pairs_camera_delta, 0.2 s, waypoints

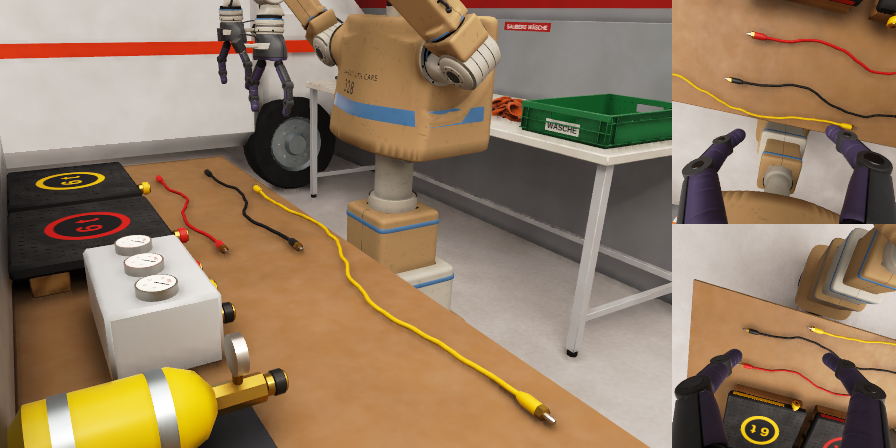R -261 -373 1499, 1 92 40, 67 29 -68, 94, tips 0 -57 146, 0 53 147. L -139 -249 1222, -2 96 29, -68 -23 70, 94, tips 0 57 146, 0 -53 147. Base. Camera 448, 1 -94 -35

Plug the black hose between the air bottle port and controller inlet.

R: position x=-18 y=+34 z=+18 rotation rx=+4.0 ry=-14.2 rz=-6.3 grip=-26 thumb thumb_x=+0 thumb_y=+12 thumb_z=+0 index index_x=+0 index_y=-17 index_z=+0 | L: position x=+8 y=+43 z=-15 rotation rx=-3.6 ry=-15.6 rz=-4.4 grip=-26 thumb thumb_x=+0 thumb_y=-11 thumb_z=+0 index index_x=+0 index_y=+17 index_z=+0 | base forward=+1 left=+0 turn_left=+0.0
